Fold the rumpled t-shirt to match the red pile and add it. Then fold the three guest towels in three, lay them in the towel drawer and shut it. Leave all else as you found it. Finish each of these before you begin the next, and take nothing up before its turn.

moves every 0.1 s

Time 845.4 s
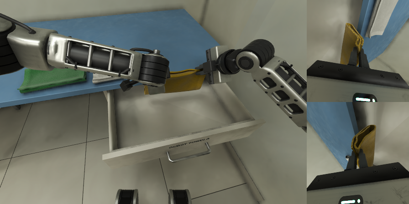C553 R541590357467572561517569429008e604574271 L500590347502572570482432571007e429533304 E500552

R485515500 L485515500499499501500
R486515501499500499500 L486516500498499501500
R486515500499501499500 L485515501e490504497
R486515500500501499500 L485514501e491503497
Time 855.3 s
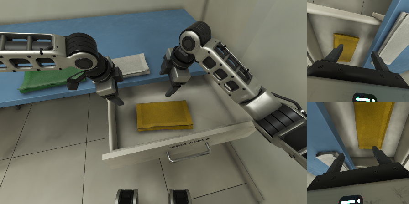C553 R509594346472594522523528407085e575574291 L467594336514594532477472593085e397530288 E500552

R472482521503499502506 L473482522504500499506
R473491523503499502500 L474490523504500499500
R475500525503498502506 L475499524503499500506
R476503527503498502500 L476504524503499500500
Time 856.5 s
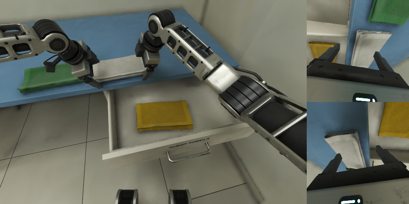C553 R486593367466590528525537411104e552562300 L445593356515590542475463589103e389531280 E500552

hold
R500510504 L500510503500499500500
R499520507500499500500 L499519506
R498523508 L499524507500499500500e505506505
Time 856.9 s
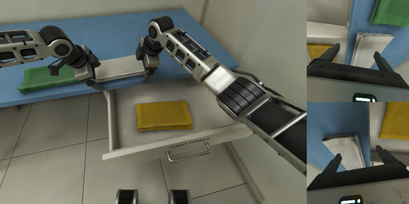C553 R486599369465590527526537411104e551563300 L445598357515590542474463589103e390532281 E500552

R498521508500499500500 L498521506
R498516505 L499516503
R499510502 L499511501
R500507500 L500508500
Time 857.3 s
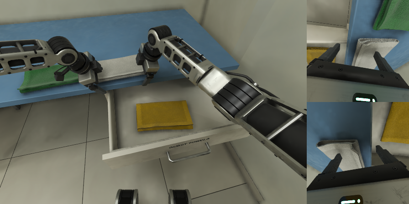C553 R485605371465590527527537411104e548563300 L444605359514590542474463589103e392535283 E500552

R500508500 L500508500
R500509500 L500508500
R500508500 L500508500
hold
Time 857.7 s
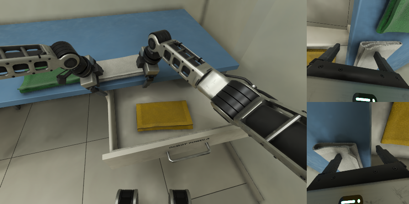C553 R485608371465590527527537411105e547564299 L444608359514590542474462589104e392536283 E500552

R500502499
hold
hold
R506501499 L506501500
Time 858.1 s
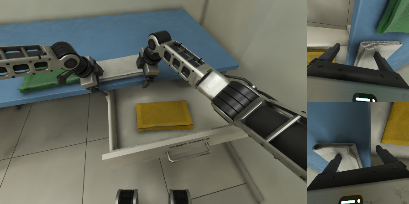C553 R485608371465590527527537411105e548564299 L444608359514590542474462589104e392536283 E500552

R512501499 L512501499
R515501499500501500500 L514501499
R514501498 L513501499
R514501498 L514501499500501499500
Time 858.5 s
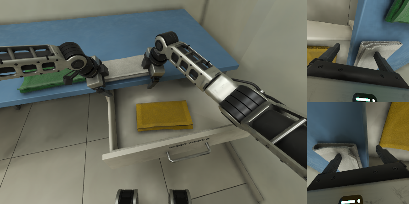C553 R491608370465589528526538411105e553567298 L450608358514589542474462589104e395537285 E500552

R514500499499501500500 L514501499
R514501499 L513501499499501500500
R514501498 L514501499
R513501498500501500500 L514501500
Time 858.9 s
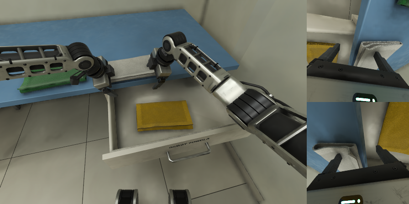C553 R497608370465589528525538411105e558569297 L457608358515590542475462589104e397538288 E500552

R514501499 L513501499500501500500
R514501499 L513501499e507497506
R514501498 L514501499
R513501498499501500500 L514501499499501500500
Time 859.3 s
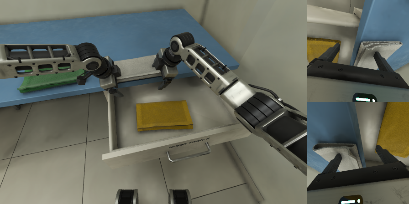C553 R504608369466589528525538411105e563570296 L462608358515589542476462589104e401537290 E500552

R513500498 L512501499
R510500496 L511501497
R509501494 L509501495
R507501493500501500500 L507501494
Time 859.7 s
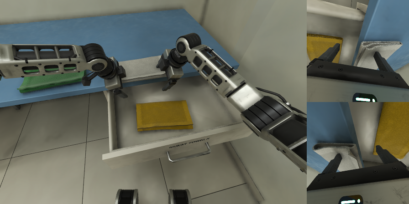C553 R508608367466590528524538410105e568572294 L466608357515589542476462589104e403537292 E500552

R507501494 L507501493499501500500
R507501494 L507501493
R508501493 L507501493500501499500
R507501493 L508501494
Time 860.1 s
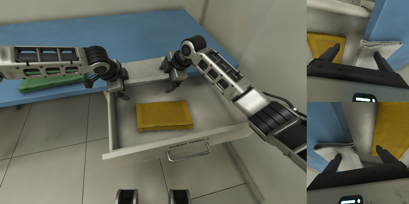C553 R511608365466589529523538410105e572574292 L470608354516589542477462590104e403538292 E500552

R507500493499501500500 L507501494
R508501493 L507501493
R507501493 L507501494
R507500494 L507501494499501500500
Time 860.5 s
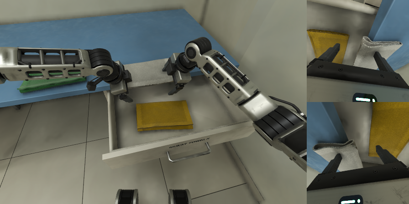C553 R515608361466589529522538410105e576575290 L473608351517589542477462590104e404538293 E500552

R507501494 L507501494
R504501496 L504501496
hold
L500501500
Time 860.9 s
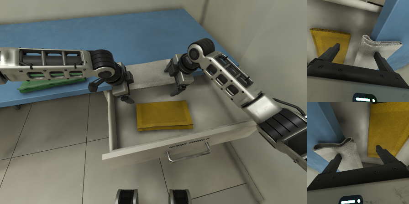C553 R516608360466589529522538410105e578576288 L475608349517589542478462590104e405538293 E500552

hold
hold
hold
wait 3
R500500501504500501500 L500500501503500501500
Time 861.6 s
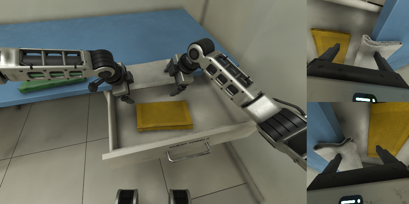C553 R516608360466589529522538410105e578576288 L475608349517589542478462590104e405538293 E500552

R500499502507500501500 L500499502507500502500
R500499502508500502500 L499499502509500502500
R499499502509500502497 L499499503509500502500
R499499504512501503500 L499500504512500503500
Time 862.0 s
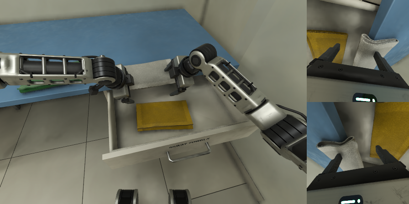C553 R516608361464584540521549415101e581578285 L475608350514584552479451585103e404540293 E500552

R499501505515500504500 L499501506515500503497
R499502506517500504500 L499502506516500503500e501511498
R499502506517500503496 L498502506516500504497e502510499
R499502505515500503500 L499501506515500503500
